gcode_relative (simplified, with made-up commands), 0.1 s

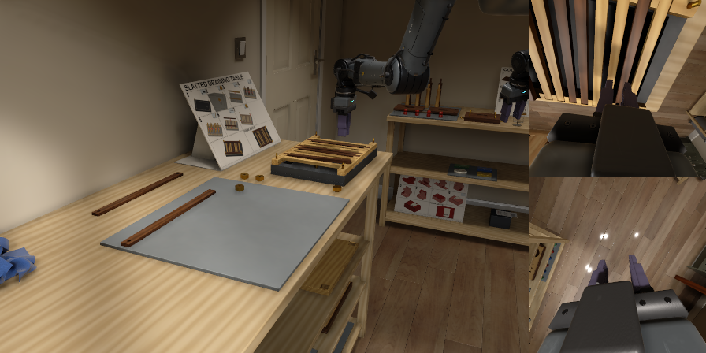R 408 -378 144, 29 -20 -94, -10 -98 18, 40. L 551 194 98, 0 -1 -100, 68 -73 1, 19. Base. Camera -825 956 469, 89 -31 -32, -33 -94 0

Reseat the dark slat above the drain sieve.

T2 G91 G1 X-17.4 Y15.9 Z0.0 A-0.2 B0.2 C-0.4 S19.1
